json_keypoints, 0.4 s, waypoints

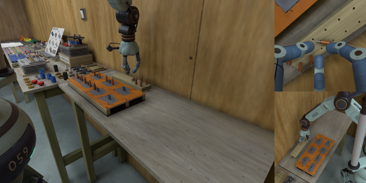R 322 480 53, 0 17 -99, 46 88 15, 22, tips 0 -20 144, 14 12 146, -18 8 149. Base. Camera 343 -292 289, 2 91 -42, 100 -3 -2
{"arm": {"points": [322.6, 460.0, 170.8, 312.7, 461.9, 49.4, 332.0, 498.8, 55.7], "thumb": [0.0, -19.6, 144.3], "index": [13.6, 12.1, 146.2], "middle": [-17.9, 7.8, 148.5]}, "base": [0.0, 0.0, 0.000]}

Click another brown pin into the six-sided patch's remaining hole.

{"arm": {"points": [347.9, 445.5, 170.3, 339.8, 427.3, 49.8, 358.2, 467.9, 50.7], "thumb": [0.0, -19.6, 145.3], "index": [16.6, 11.1, 146.2], "middle": [-18.1, 9.6, 148.1]}, "base": [-0.7, 0.0, 0.000]}
